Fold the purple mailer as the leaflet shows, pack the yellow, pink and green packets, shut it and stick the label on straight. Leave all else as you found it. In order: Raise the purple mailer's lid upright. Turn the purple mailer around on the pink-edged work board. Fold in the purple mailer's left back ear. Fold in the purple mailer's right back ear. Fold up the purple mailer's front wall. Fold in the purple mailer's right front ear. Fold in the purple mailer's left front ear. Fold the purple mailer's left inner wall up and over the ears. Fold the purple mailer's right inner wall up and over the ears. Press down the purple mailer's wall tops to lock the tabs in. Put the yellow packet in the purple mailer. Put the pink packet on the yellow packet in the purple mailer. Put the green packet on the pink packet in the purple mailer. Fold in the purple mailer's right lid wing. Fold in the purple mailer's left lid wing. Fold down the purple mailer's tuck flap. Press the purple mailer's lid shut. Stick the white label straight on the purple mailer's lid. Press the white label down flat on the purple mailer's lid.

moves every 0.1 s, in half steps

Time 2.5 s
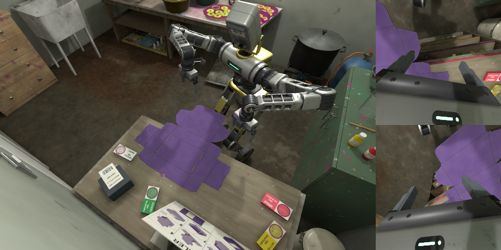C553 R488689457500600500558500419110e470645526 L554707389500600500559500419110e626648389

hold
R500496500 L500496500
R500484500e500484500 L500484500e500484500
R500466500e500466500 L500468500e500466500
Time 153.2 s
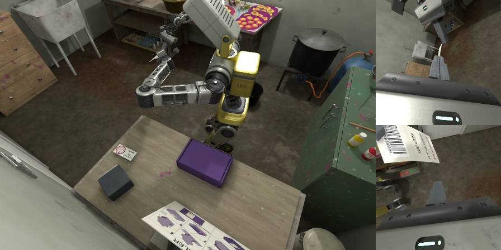C553 R441688543450580468424476560000e536638587 L444674516468531590536591481000e443647398

hold
hold
hold
B500500502
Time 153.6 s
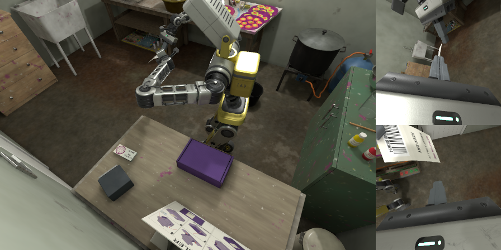C553 R441688543450580468424476560000e536638587 L443674516468531590536591481000e443646398

B499500506
B498500513
B498500520
R499500498 L499500498 B497500527
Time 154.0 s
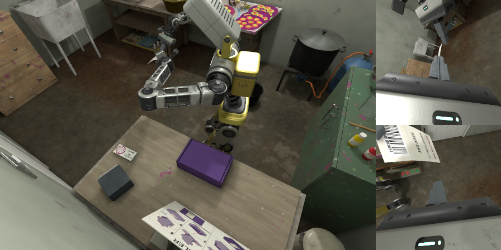C553 R438687538451580466421476556000e531638587 L442674511464531588537591483000e446646394

B496500534
R500500498 L500500498 B496500540
B495500546
B494500552
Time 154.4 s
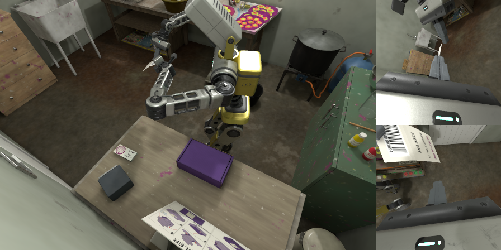C553 R430688522456580460414476546000e518638583 L437674496453531583539591488000e457646382

R500500498 L500500498 B494499557
B494499562
B493500566
B492500570
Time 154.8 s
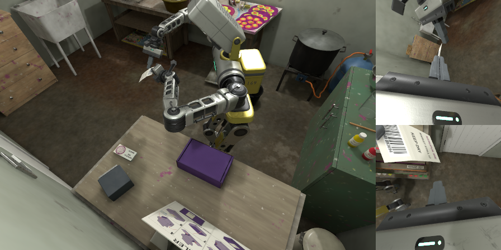C553 R423688498465580452407476528000e497638575 L435674474438531572540591495000e476647365

B492499574
B491499577
R500500500 B491499579
B491500580
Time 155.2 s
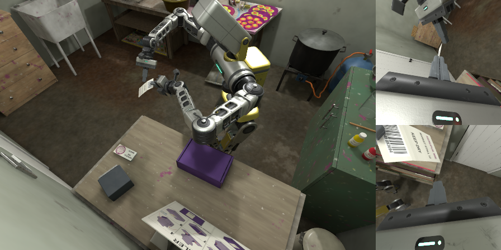C553 R421688467478580445403476505000e475638560 L439674447422531555540591505000e504647351

B491500582
B491499582
B491499582
B491499582
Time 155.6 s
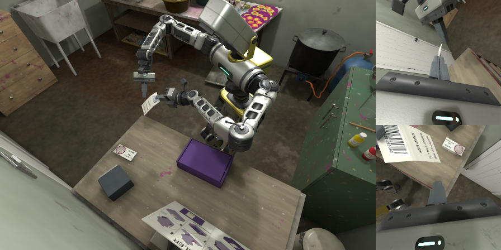C553 R427688434492580441405476480000e456638538 L449674419411531534538591515000e536647343

B492499581
B492499579
L500500500 B492500576
B492500573
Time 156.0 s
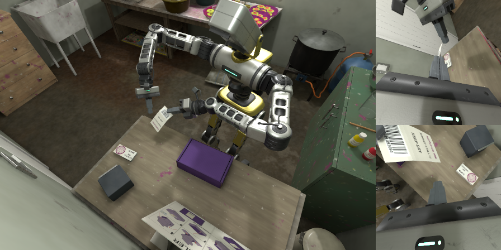C553 R440688406507580441412476458000e443638513 L465674396406531511533591524000e568647344

B492499570
B492499566
B493500562
B494500557
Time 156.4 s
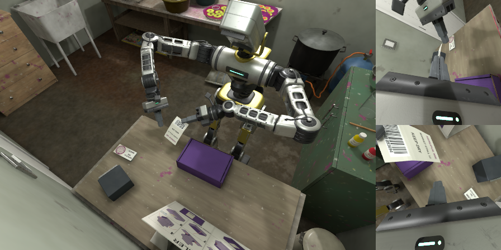C553 R456688385518580443423476441000e437638491 L483674381405531492528591530000e595647350

B495500551
R498500501 L498500501 B495500545
B496500539
L498500501 B496500533
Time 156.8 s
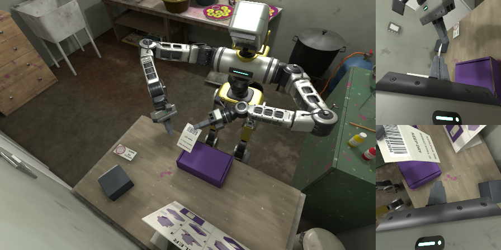C553 R469688374526580446431476431000e436638474 L496674373407531480523591533000e612647358

R498500501 B497500527
B498500520
B499500513
R498500501 L498500501 B499500506
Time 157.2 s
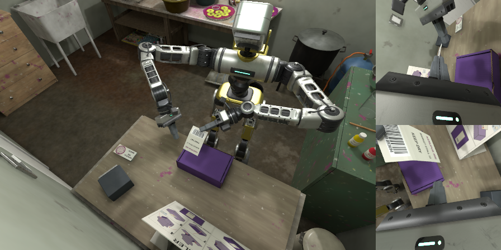C553 R474688369528580448435476428000e436638467 L501674370408531474521591535000e619647362

hold
hold
hold
hold
hold
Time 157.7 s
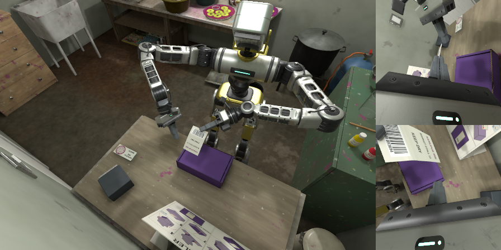C553 R474687370529580448435476428000e436638467 L501674370408531474521591535000e619647362

R512522491500496500500 L507534497500498500500e507548497
R525542482500492500500 L513566495500496500500e513604501
R524542480500492500500 L516574492500496500500e520640513
R518532484500494500500 L514564492500496500500e521656532
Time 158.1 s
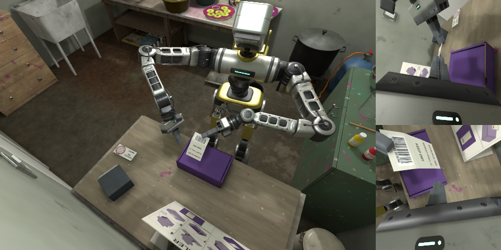C553 R478695366531580449439476425000e437640462 L504686369409531472521591535000e622666363

R513522490500496500500 L513558495500494500500e518654551
R509516494500498500500 L515562494e516644567
L512558493500496500500e511622573
L507534497e506570547
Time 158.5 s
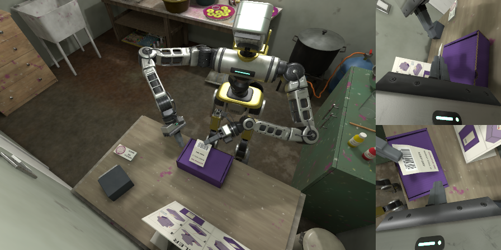C553 R480697365532580450440476424000e438640459 L506698368410532469520591536000e625696376

hold
hold
L500500500
R505504496 L499502498
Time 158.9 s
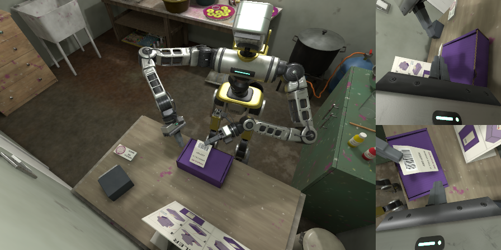C553 R480698365532580450440476424000e437640459 L506699368410531469520591536000e626699378

R525522477 L496510491
R546542458 L493518488500502500500
R555552448 L500528500e505522519
R558552451 L508534516e508550546
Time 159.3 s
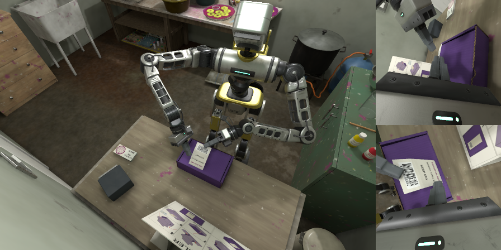C553 R490707356532580450440476424000e441641448 L506703367410531470520591536000e626701380

R554546462 L510538520e505562562
R542538475 L510542515e504558565
R523520487 L506544510e503548561
R507508495 L506540509e502536549
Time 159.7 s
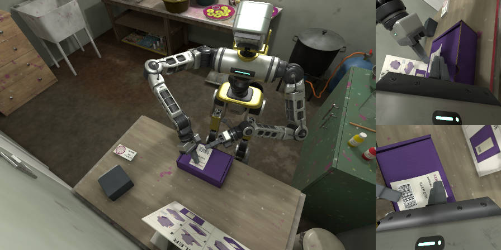C553 R497713351532580450440476424000e446643437 L508713370410531470520591536000e627713394

R498514501 L502522506e502520527
R498524501
R500518500
L498500501500500500516
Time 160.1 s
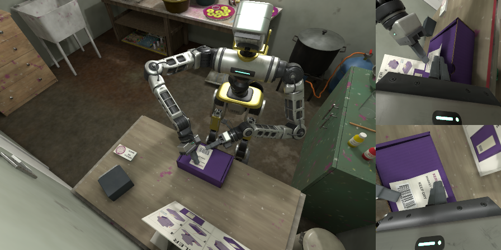C553 R497716351532580449440476424000e447644437 L508714371410531470520591536003e627715397

L498496501
L502496506e497508510
L507492517e501514523
R500506500 L514488525e507512523
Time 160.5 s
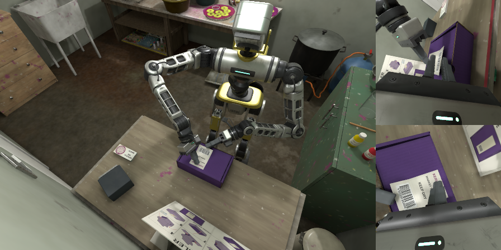C553 R497716351532580449440476424000e446644437 L509712373410531470520591536016e627717399

R500492500 L521482520
R503478507 L532476509
R518480534 L547466488
R529498553e491478521 L560458466500500500524
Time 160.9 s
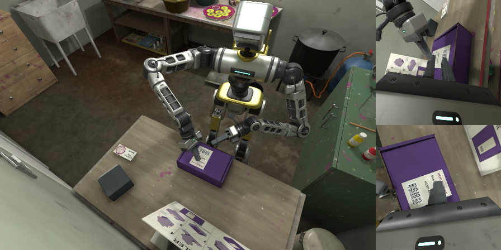C553 R500713356532580450440476424000e446642439 L518706373410531470520591536021e633715399

R522520539e497492508 L565450451
R508530514e499508498 L561448448
R501522504e499508498 L555450448
R501506502e500498500 L549452451
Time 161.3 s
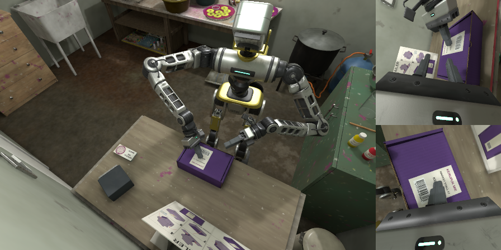C553 R502716359532580449440475424000e445642440 L531695362410531470520591536040e646702391

R499490503 L542460453
R504478509 L533468463
R516482530 L519482482
R528498549
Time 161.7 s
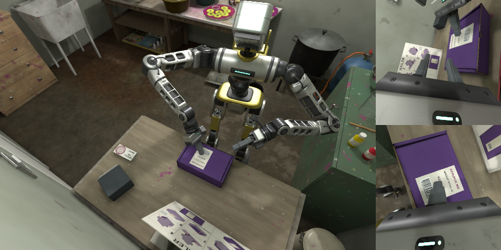C553 R504713364532580450440476424000e445640442 L537689355410531470520591536040e654693388

R519520538 L499500498
R508530514
R503522503
R501504502
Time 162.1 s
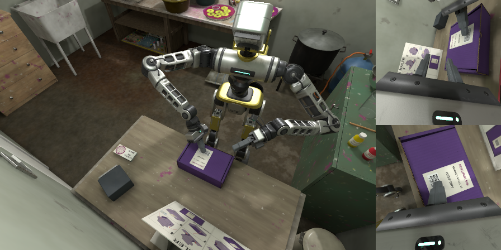C553 R506716367532580449440475424000e444642443 L537689355410531470520591535040e653693388

R501484502e500484504
R493460505502500499540e498470516
R471446514500500500500
R448446527
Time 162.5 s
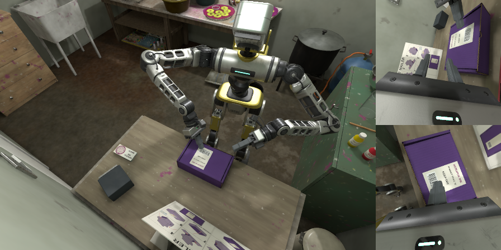C553 R502708370532580449440476424000e442637447 L537689355410531470520591536040e653693388

R438448533
R438450533
R442452532
R447454529
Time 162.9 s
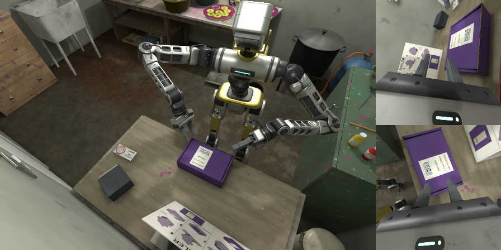C553 R488697377532580449440476424040e437637465 L537689355410531470520591535040e653693388

R454460525
R462470519
R478486511
hold
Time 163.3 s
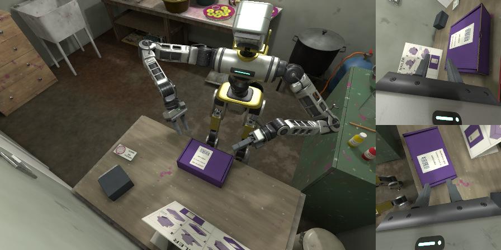C553 R482691381532580449440476424040e436639474 L537689355410531470520591535040e654693388

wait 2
R500500500
hold
L501500502
hold
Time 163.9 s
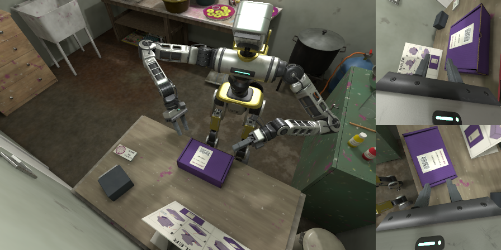C553 R482691380532580450440476424040e436639474 L537689355410531470520591536040e654693388

hold
hold
hold
hold
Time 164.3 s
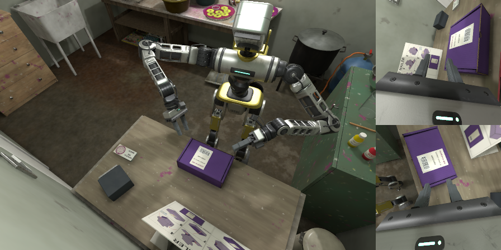C553 R482691380532580449440476424040e436639474 L537689355410531470520591536040e654693388

hold
hold
hold
hold
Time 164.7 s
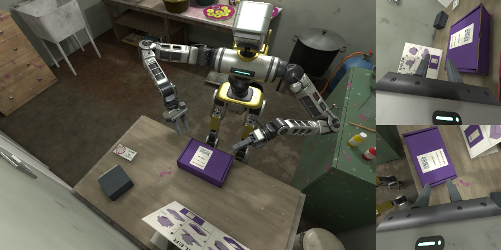C553 R482691380532580449440476424040e436639474 L537689355410531470520591535040e654693388

done
